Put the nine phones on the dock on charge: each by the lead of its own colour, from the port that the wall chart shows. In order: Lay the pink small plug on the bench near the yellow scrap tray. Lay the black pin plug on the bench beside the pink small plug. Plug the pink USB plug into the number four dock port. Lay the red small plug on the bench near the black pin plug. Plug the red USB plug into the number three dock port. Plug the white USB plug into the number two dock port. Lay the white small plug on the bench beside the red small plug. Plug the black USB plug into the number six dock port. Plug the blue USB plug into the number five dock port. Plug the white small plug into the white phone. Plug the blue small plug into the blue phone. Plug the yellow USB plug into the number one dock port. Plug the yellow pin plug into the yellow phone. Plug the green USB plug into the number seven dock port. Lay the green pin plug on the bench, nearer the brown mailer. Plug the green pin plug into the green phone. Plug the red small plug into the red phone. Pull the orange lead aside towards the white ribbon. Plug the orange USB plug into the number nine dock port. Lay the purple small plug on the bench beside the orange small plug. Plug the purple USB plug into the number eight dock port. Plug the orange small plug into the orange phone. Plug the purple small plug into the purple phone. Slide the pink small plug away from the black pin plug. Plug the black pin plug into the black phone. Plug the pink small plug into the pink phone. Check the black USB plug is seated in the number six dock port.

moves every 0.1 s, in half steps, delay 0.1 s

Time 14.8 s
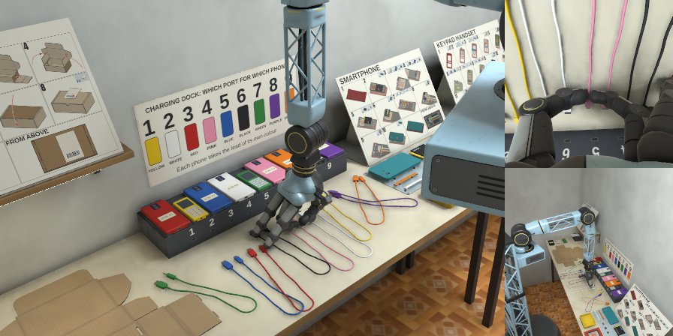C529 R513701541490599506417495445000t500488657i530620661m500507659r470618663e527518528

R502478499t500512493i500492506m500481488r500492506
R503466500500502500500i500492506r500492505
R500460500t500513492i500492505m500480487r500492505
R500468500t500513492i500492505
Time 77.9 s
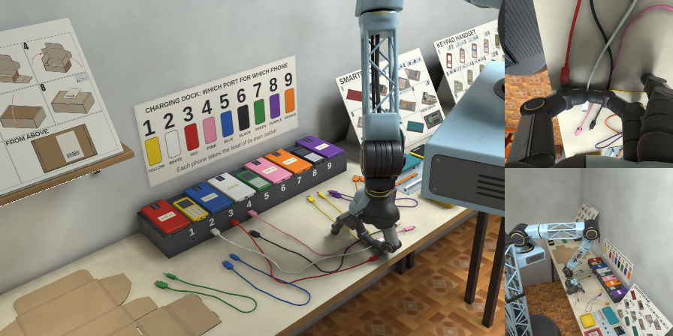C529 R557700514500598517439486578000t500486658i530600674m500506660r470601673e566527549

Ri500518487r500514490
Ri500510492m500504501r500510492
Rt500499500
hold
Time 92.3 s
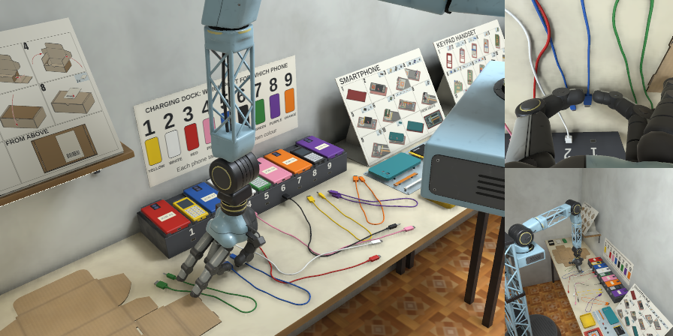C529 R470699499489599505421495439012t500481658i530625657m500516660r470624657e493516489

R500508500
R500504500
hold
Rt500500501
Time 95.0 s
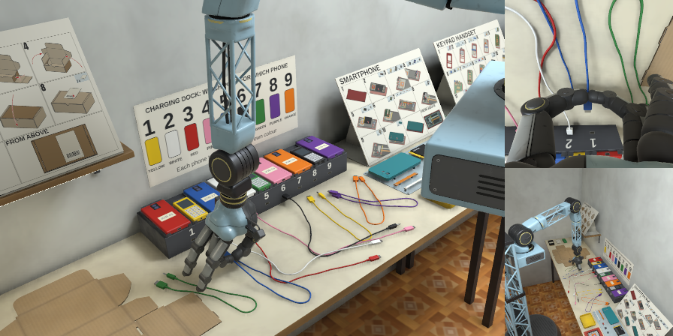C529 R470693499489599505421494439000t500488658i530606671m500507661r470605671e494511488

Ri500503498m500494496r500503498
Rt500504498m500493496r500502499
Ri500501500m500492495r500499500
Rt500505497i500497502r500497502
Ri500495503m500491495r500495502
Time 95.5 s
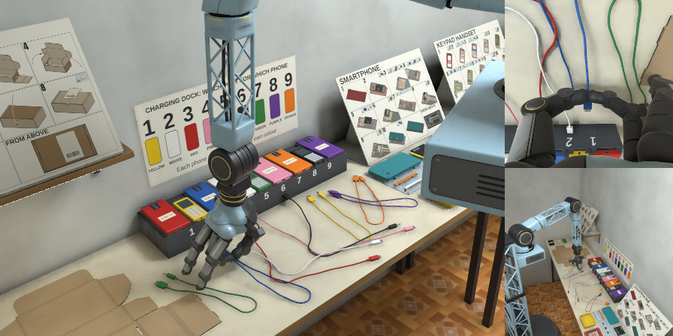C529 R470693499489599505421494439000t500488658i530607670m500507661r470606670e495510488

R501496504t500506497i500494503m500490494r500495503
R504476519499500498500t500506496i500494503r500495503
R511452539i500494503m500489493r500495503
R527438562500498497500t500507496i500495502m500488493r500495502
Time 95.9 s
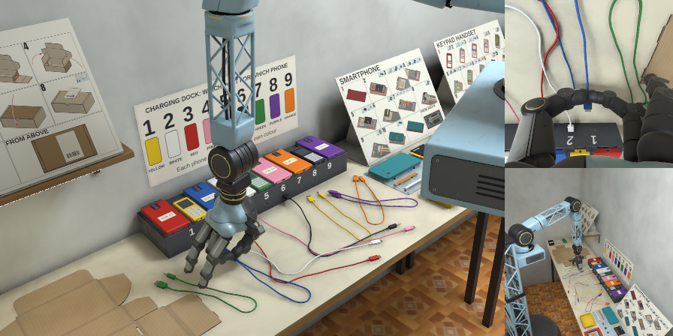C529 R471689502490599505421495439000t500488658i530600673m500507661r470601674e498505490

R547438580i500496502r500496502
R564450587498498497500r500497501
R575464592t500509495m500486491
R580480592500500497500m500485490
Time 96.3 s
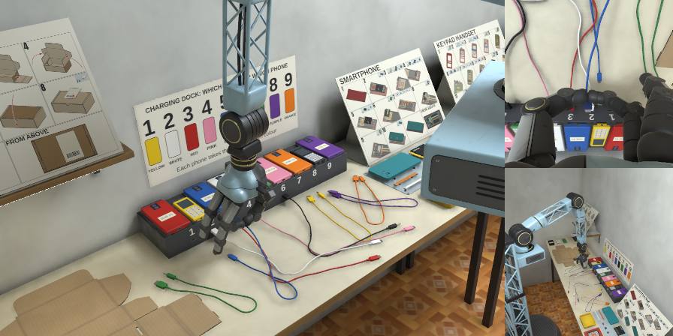C529 R480678516491599505422496438000t500488658i530596676m500507661r470596676e507497499

R579496591500500497500t500510494i500501500m500484490r500501500
R574520590i500502499m500484489r500503499e557520570
R567544587500498497500t500510494i500503499m500483489r500503499e546546568
R553570578t500511493m500482488r500502499e534570564
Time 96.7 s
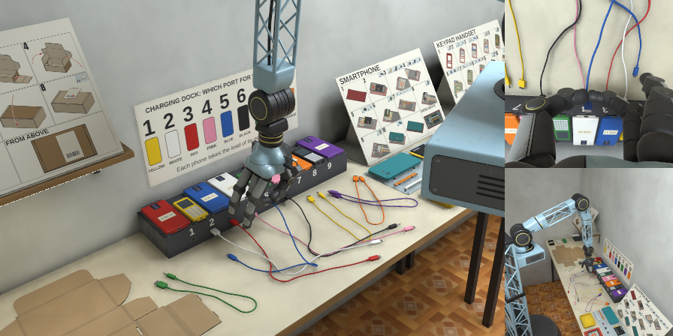C529 R496677535492600504422497437000t500488658i530597676m500507661r470597675e521496514

R530580562i500501499e520580552
R503564542t500512493m500481487
R488542528t500512492m500480486
R487522516t500513492i500499500r500499500
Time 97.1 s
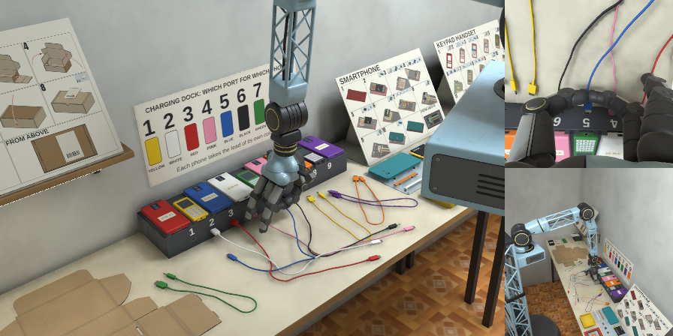C529 R503692549494600504423497437000t500488658i530598675m500507661r470598675e527511526

R494510509t500511493i500499501m500482488
R500504503t500508495i500498501m500487492r500498501
R498502501t500505497m500491495
Rt500503498i500503499m500494496r500503499
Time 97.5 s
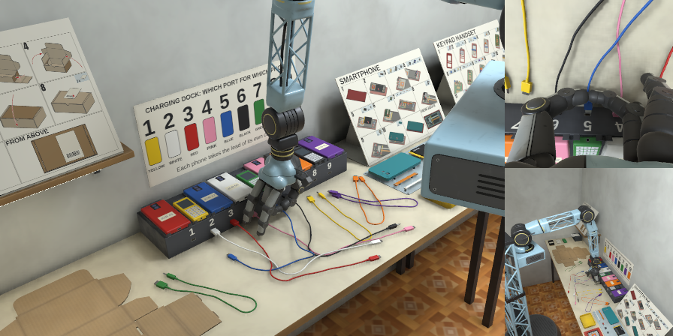C529 R502695552493600504423498437000t500488658i530597675m500507661r470597675e526515526

Ri500508496r500508496
Rt500504498i500509495m500493496r500509495
Rt500505497m500492495
Ri500502499m500491495r500502499
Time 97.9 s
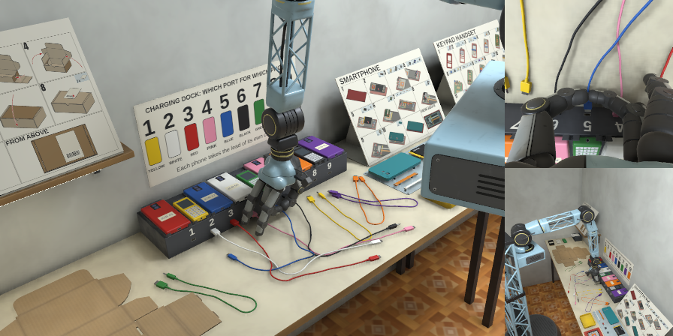C529 R502695552493600504423498437000t500488658i530603672m500507661r470603672e526515526

Ri500499501r500499501
Rt500506496i500497502m500490494r500496502
R495500503i500495503m500489493r500495503
R490498510502502496500t500507496i500494503r500494503
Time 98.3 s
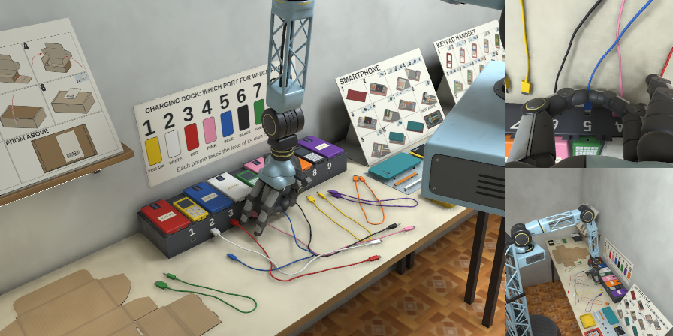C529 R502695552493600504423498437000t500488658i530604672m500507661r470604672e526515526

R489500513i500494503r500494503
R490504510i500495502m500488493
R494506512i500496502r500496502
R491502511
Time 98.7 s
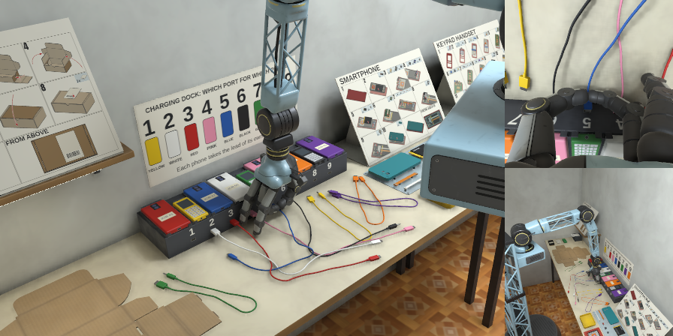C529 R500696554495600505422500437000t500488658i530598675m500507661r470597675e523516524

R489498508
R487498509t500509495m500486491
Rt500510493m500484489
Rt500511493m500483488
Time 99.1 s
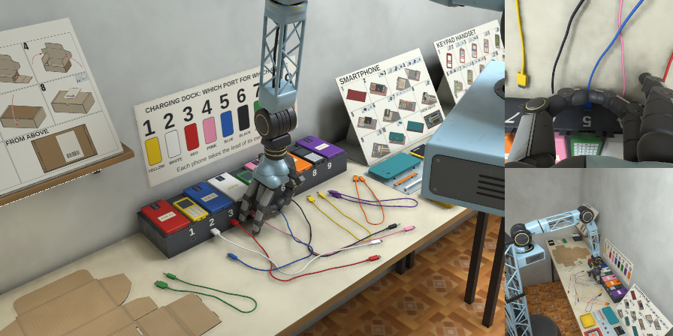C529 R498696555495600505422500437000t500488659i530595676m500507661r470595676e522517524

Ri500501499m500482488r500501499
Ri500502499r500502499
Rt500512492i500503499m500481487r500503498
Rm500480486
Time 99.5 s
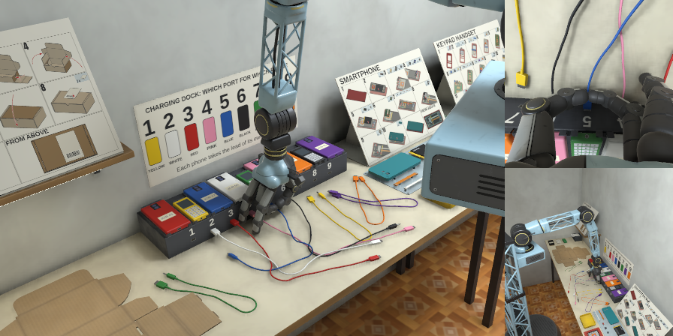C529 R498696555495600505422500437000t500488659i530596675m500507661r470596676e522517524

Rt500513492
R491498509496496508500t500513491i500499500m500479485
R489496513489492515500t500514491m500478485r500499501e576506559
R490494517487492519500t500513492i500499500m500480487e591510566
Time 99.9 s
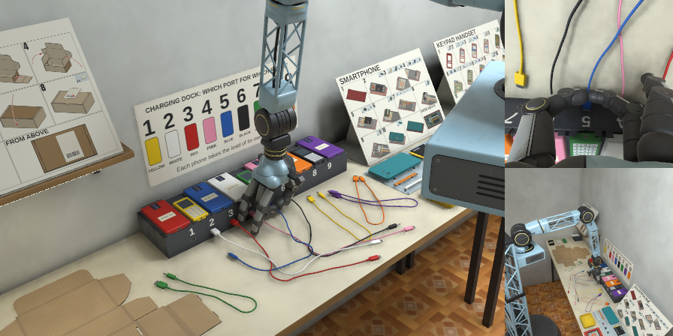C529 R498696555494600504423497437000t500488659i530598675m500507661r470598674e525517527

R487494516490496514500t500510493i500501499m500484489r500501500e567508546
Rt500508495i500504498m500487492r500504498e528506519
Rt500509494i500506497m500486491r500506497
Ri500506497r500506497
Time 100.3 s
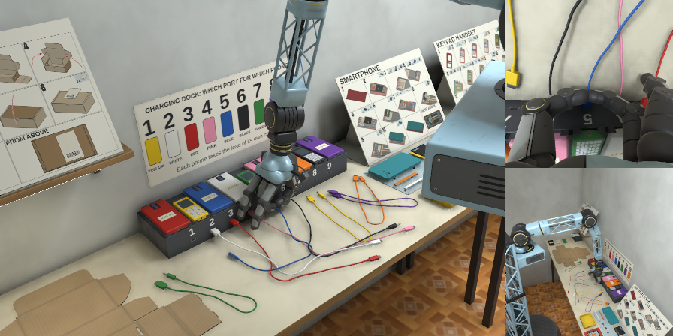C529 R497696556485599496425486435000t500488659i530598674m500507661r470598675e537519535

Rt500510494m500485490
R491498509501498502500
Rt500511493m500483489
Ri500499500m500483488r500499500
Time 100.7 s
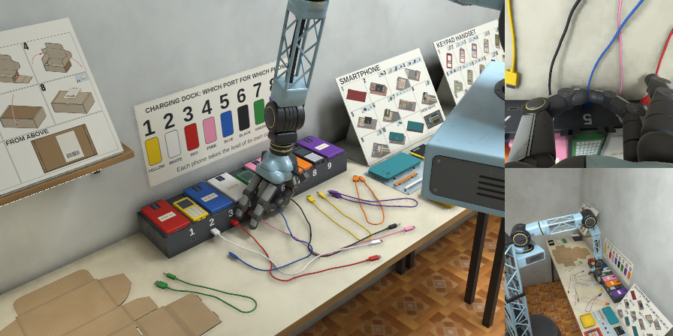C529 R497696556485599496426486435000t500488659i530604672m500507661r470604672e538519535

hold
Rt500512492i500498501m500481487r500498501
hold
Rt500513492i500498502m500480486r500497502
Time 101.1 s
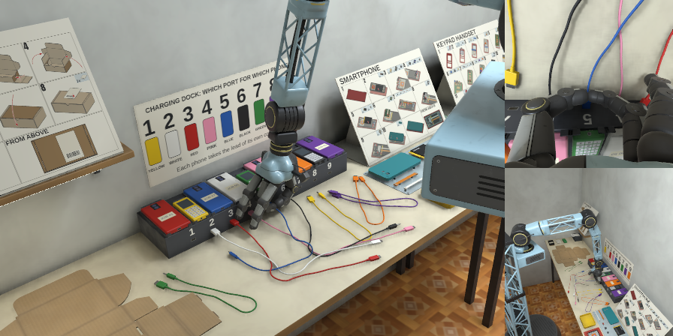C529 R497696556485599496426486435000t500488659i530602672m500507661r470603672e538519535

Rt500514491i500497502m500479485r500497502
hold
Ri500496502m500478484r500497501
Rt500515490m500477484r500496501
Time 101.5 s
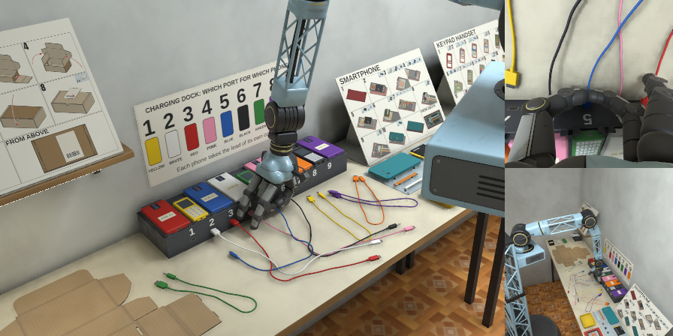C529 R497696556485599496426486435000t500488659i530600674m500507661r470600674e538519535

Ri500497502r500497501
hold
Ri500498501r500499501
hold
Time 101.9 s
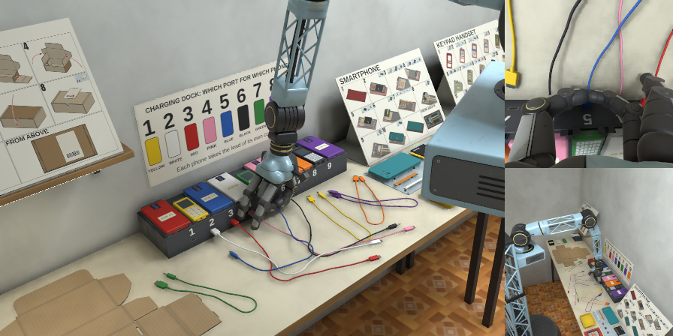C529 R497696556485599496426486435000t500488659i530597676m500507661r470596675e538519535

hold
hold
R495498503500500500500m500478484
R502500499t500509493i500509495m500486489r500508496
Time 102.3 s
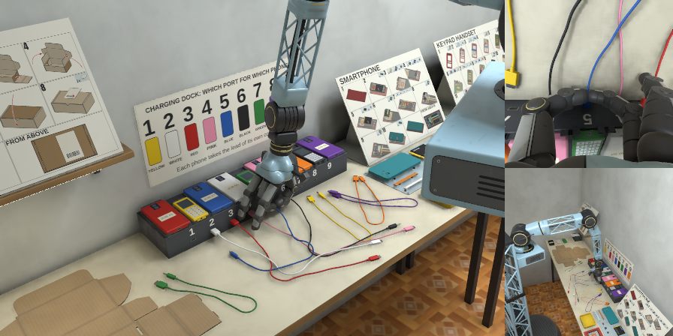C529 R497696556485599496426486435000t500488659i530595676m500506661r470596676e538519535

R502500496500500500500t500500498i500520488m500500496r500515492
R505498494t500494500i500520488m500509499r500522486
R507492490t500493500i500516489m500511499r500520486
R511484485500502500500t500493500i500513490m500510501r500515489
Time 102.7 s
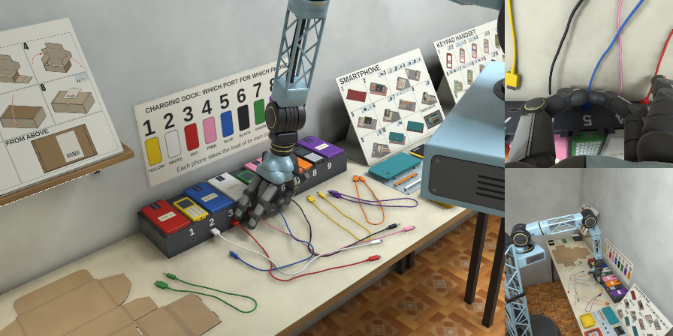C529 R498696555485599496426486435002t500486658i530614666m500511659r470613666e538518536

R524466475500508500500t500497500m500504501r500509493
R539452465499518498500
R549464462502536499500
R557488462502554499500
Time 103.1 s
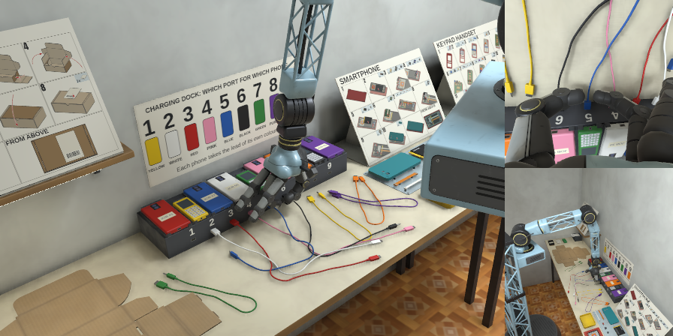C529 R504688549485599498419486443013t500481658i530624658m500517660r470625657e540510534

R561502464500560497500
R562502466500560497500
R562500463500560497500
R562500463502560496500e523494511
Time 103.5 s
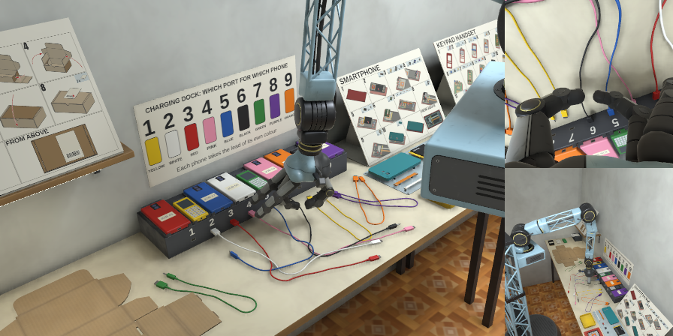C529 R518688541487599505402488485013t500481658i530624657m500517660r470625657e543505535

R561500464502560496500
R562500466500560497500
R561500464500560497500
R561500464499560496500
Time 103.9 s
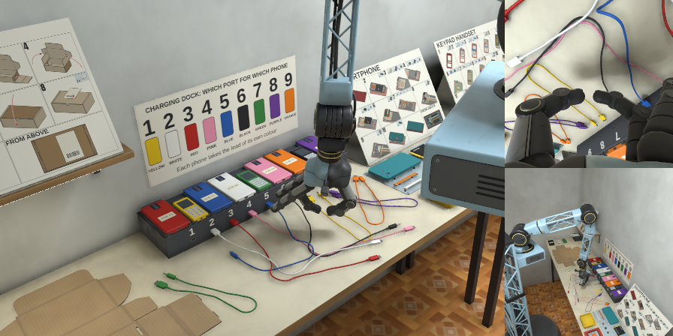C529 R531687534493599511405490530013t500481658i530624657m500517660r470625657e551505538

R559502465498558497500e546512524
R559502465498558497500e556514527
R562500466498560497500e563518526
R562500466499560496500e562516525
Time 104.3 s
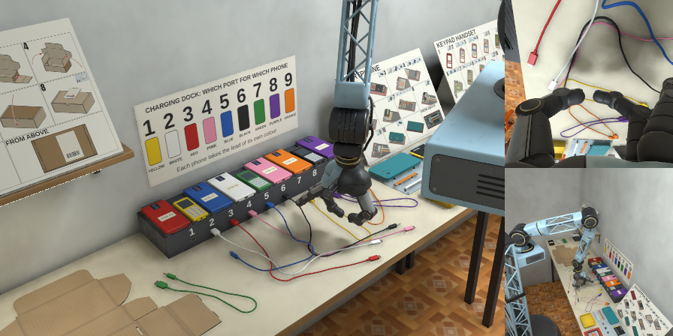C529 R544688526501599511428493569013t500481658i530624657m500517660r470625657e561508543

R559500465500558497500
R556502468499556498500
R546502475497544500500
R530500484499530498500
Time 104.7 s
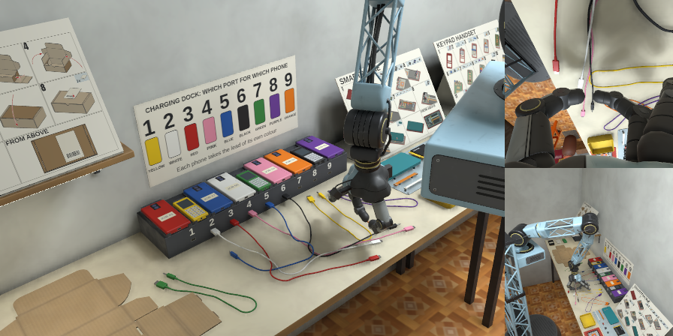C529 R558687518508599508467495594013t500481658i530624657m500517660r470625657e579513549

R517500490499516498500
R508500494499508498500
hold
hold
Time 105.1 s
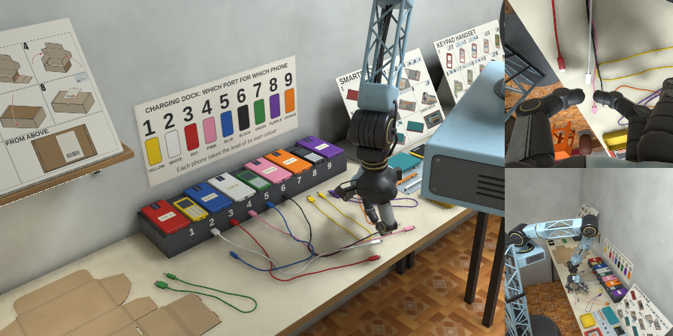C529 R560687517509599507476495597013t500481658i530624657m500517660r470625657e582513550

hold
hold
R480510497e492516503
R463522492501500502500e481532504
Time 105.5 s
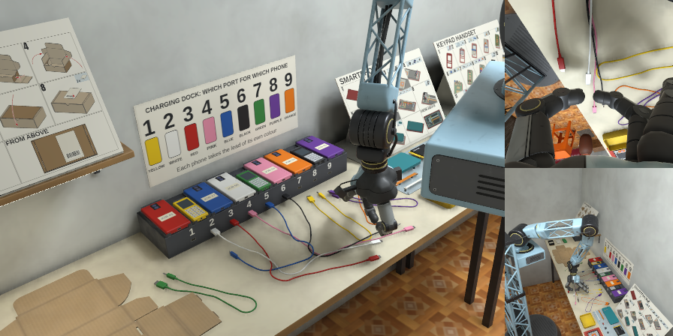C529 R560688517509599507475495597013t500481658i530624657m500517660r470625657e581513550

R470530492
R486534498
R497536500
R500538500
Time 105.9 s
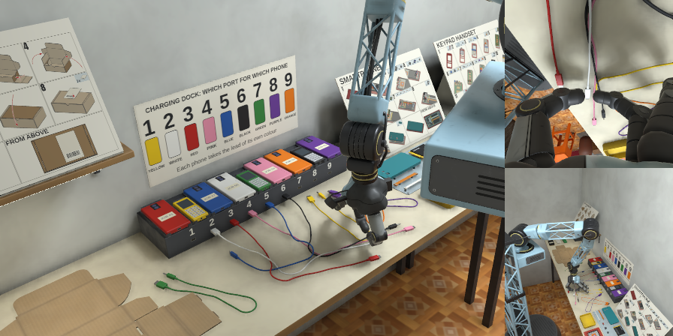C529 R554694516509599507476495597013t500481658i530624657m500517660r470625657e578521551

R500532500
R499524498e510526507
R500514500
R499510498
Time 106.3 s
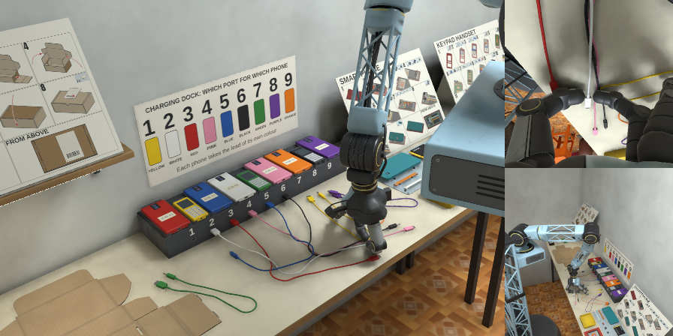C529 R554701516509599508476495597012t500481658i530624657m500516659r470625657e578528552

R500510497
R500508497
hold
hold
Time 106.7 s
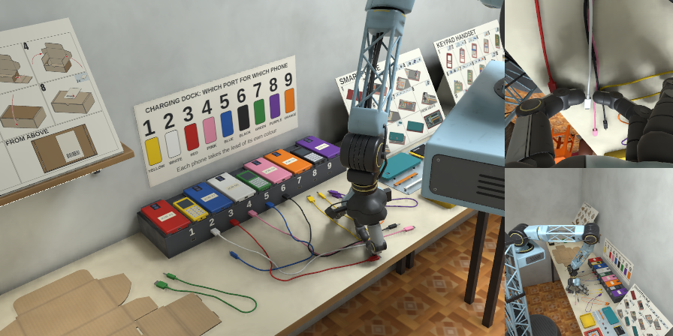C529 R554701516508599508476494597012t500482658i530624657m500516659r470625657e578529552

Rt500504501m500501502
Rt500505500
Rt500505500
Rt500504500
Rt500503500
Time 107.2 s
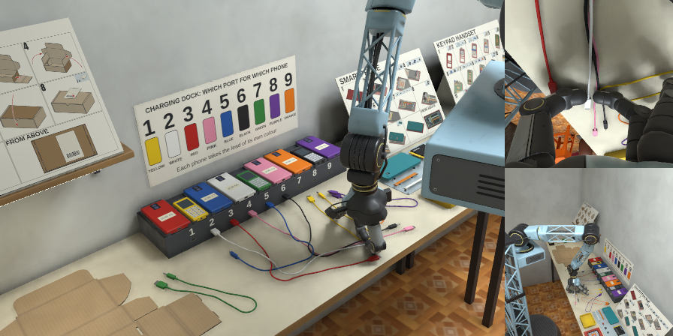C529 R554701516508599508476494597007t500486657i530624657m500516658r470625657e578529552

Rt500503501m500502502
Rt500503501
Rt500503501
Rt500504500m500502502
